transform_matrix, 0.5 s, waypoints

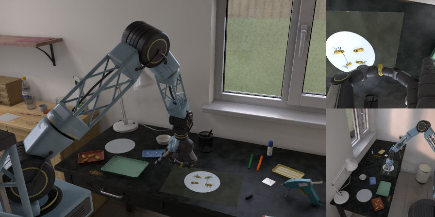R 734 -159 72, 17 8 -98, -10 99 6, 8, tips 0 -18 158, 30 116 165, 0 12 160, -30 107 169. Camera -378 -690 865, 81 45 -37, 48 -88 -3
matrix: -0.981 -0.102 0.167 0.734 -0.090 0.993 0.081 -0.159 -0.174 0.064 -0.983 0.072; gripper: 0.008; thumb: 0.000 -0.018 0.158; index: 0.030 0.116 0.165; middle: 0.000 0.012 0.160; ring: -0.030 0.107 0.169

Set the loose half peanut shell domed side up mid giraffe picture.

matrix: -0.971 -0.238 -0.015 0.746 -0.239 0.967 0.091 -0.242 -0.007 0.092 -0.996 0.042; gripper: 0.000; thumb: 0.000 -0.017 0.157; index: 0.030 0.116 0.164; middle: 0.000 0.009 0.158
